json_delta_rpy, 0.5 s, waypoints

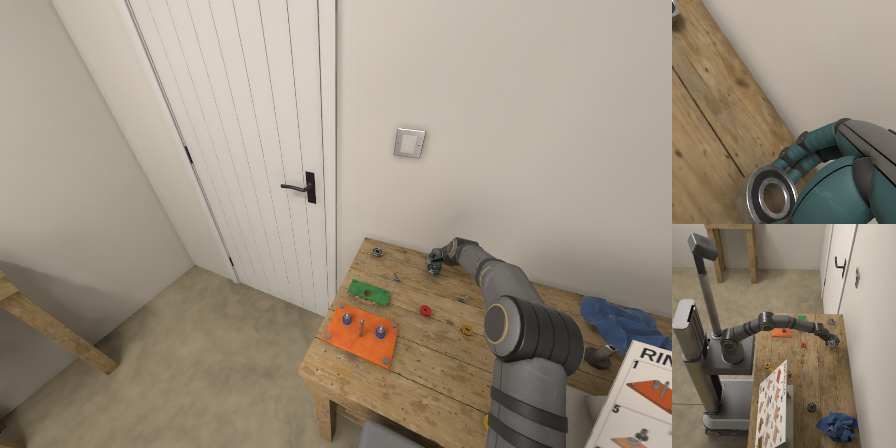R 665 84 33, 0 0 -100, 97 23 0, 40, tips 13 12 105, 20 65 105, 5 64 105. Base. Camera 21 193 644, 74 31 -60, 39 -92 0

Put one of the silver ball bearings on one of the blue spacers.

{"arm": {"position": {"x": -129.3, "y": 94.1, "z": 26.1}, "rotation": {"roll": 0.0, "pitch": 0.2, "yaw": 33.1}, "grip": 0.31, "thumb": {"thumb_x": 1.3, "thumb_y": 20.2, "thumb_z": -3.6}, "index": {"index_x": -1.3, "index_y": -11.6, "index_z": -2.1}, "middle": {"middle_x": -0.2, "middle_y": -10.7, "middle_z": -3.0}}, "base": {"forward": 0.1, "left": 0.1, "turn_left": 0.0}}
